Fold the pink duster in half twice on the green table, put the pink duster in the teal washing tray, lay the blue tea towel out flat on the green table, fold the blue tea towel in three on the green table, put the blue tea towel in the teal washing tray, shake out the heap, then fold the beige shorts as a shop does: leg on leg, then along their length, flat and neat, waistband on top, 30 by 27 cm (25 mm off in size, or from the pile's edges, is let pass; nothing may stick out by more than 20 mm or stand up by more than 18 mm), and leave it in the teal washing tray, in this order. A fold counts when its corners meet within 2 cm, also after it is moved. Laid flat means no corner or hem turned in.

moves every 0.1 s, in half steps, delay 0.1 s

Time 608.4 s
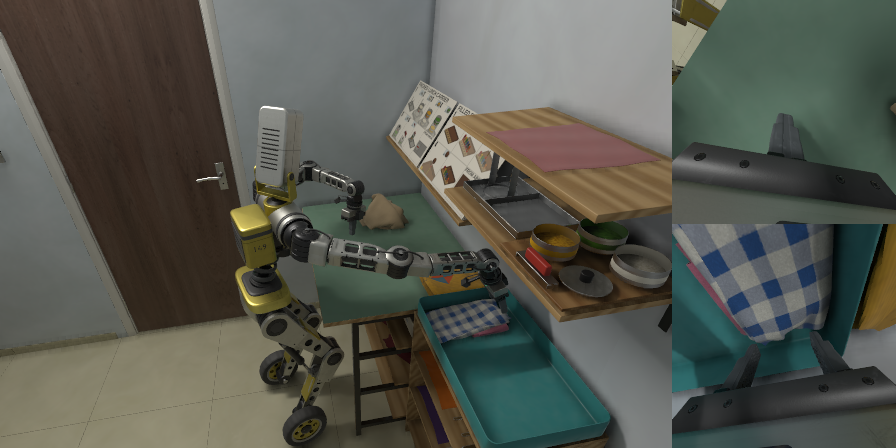C532 R632748495536593506484500599070e540690487 L507742606490599490569514571000e460687661

hold
hold
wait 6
Re500500496 Le500504500
hold
hold
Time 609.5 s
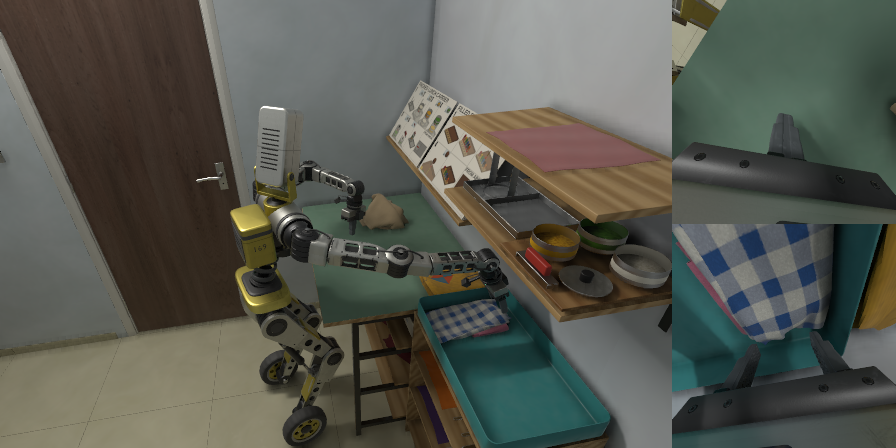C532 R632748495535593506484500599070e541690487 L507742606490599490569514571000e460687661

R500498500e500502496 Le500502500
Re500506496
hold
hold
Re499504498 Le500504500
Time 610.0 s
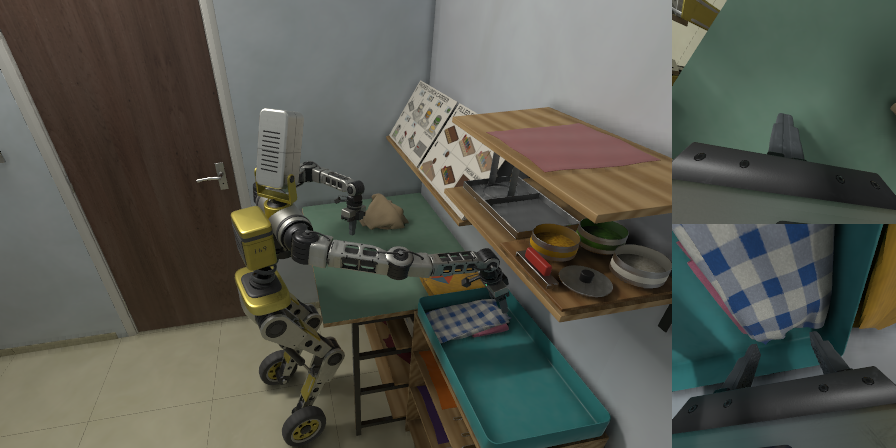C532 R632747495536593506484500599070e541691486 L507742606490599490569514571000e460688661

Re500506496 Le500506500
hold
Re501506497 Le500504500
hold
Re501506497 Le500506500
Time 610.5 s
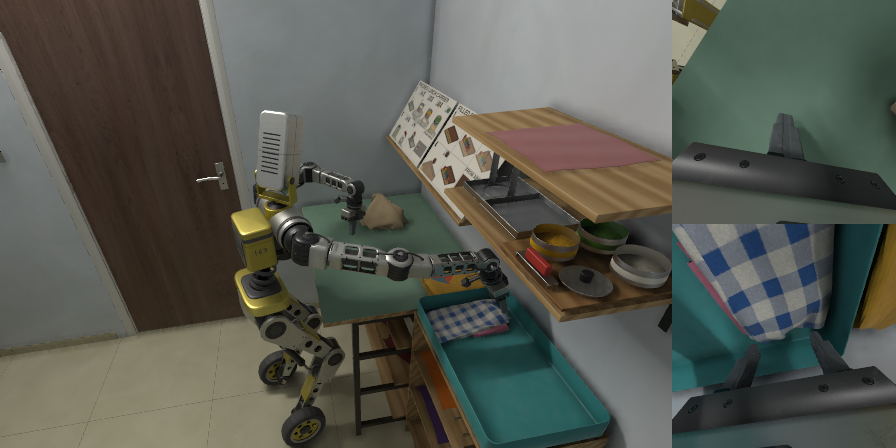C532 R632747495535593506484500599070e541692485 L507742606491599490569514571000e460689661

hold
Re500506496 Le500506500
hold
Re499508498 Le500508500
Re499508498 Le500508500
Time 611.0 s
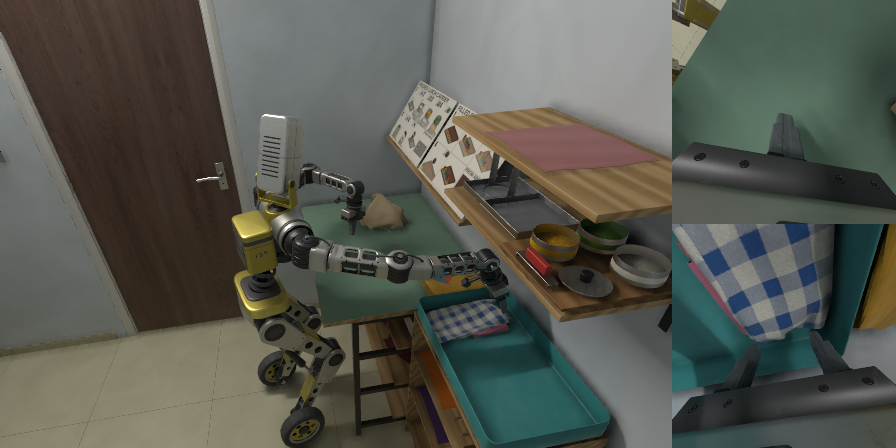C532 R632748495536593506484500599070e541693485 L507742606490599490569514571000e460690661

Re499508498 Le500508500
Re501506497 Le500504500
hold
Re500506500 Le500506500
Re500506500 Le500508500
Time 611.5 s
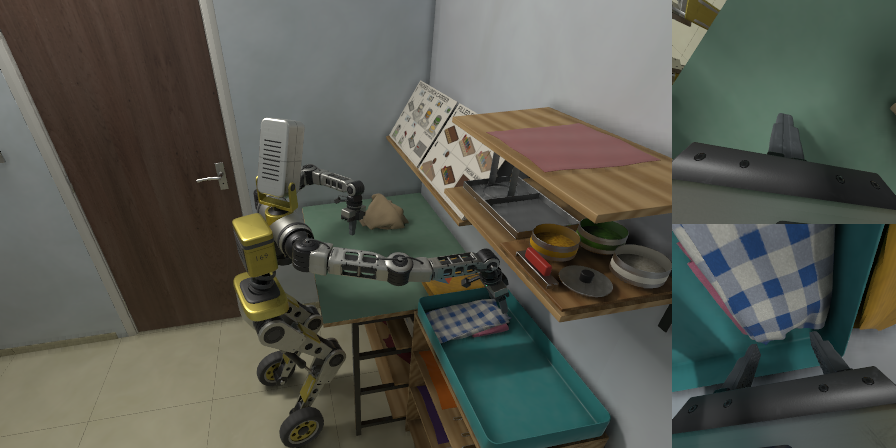C532 R632748495535593506484500599070e541695484 L507742606490599490569514571000e460692661

Re500508500 Le500508500
Re501506497 Le500506500
hold
hold
Re500506500 Le500506500
